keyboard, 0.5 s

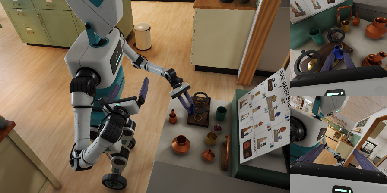R -102 567 656, 20 7 98, 93 -32 -17, 128. L 214 994 873, 47 64 -61, -79 0 -62, 34. Base. Camera 1050, -6 70 71, 100 8 0

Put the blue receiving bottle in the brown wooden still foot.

L> d24 f1 s32 x34
